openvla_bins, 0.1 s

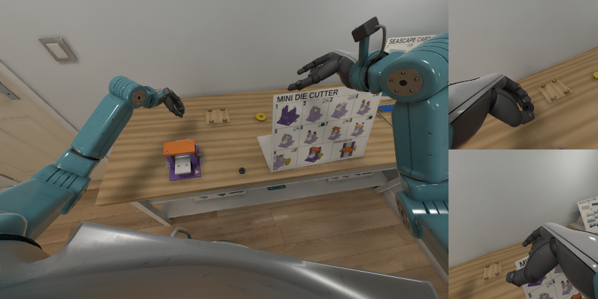R 190 -183 412, -66 6 75, 50 -71 50, 44, tips 15 6 124, 15 87 125, 6 44 74. L -174 -152 635, 42 47 78, 15 81 -57, 18, tips 15 -29 125, 25 -61 126, 7 -62 125. Base. Camera 1454, 0 -58 -82

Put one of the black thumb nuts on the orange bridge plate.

128 128 128 128 128 128 118 128 128 128 128 128 128 128 128 128 128 128 128 128 128 128 6 128 128 128 128 128 128 128 128 128 123 108 128
